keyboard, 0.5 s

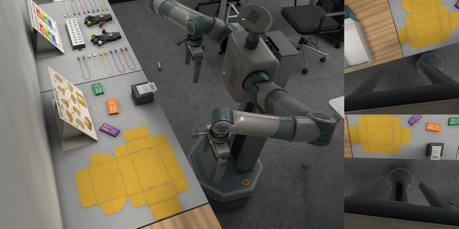R 137 1011 1181, 0 100 0, -25 0 97, 128. L 194 1028 660, 0 100 0, -25 0 97, 128. Base. Camera 1427, 3 75 66, 100 -4 0

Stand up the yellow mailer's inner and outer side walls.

B -8 122 4.9
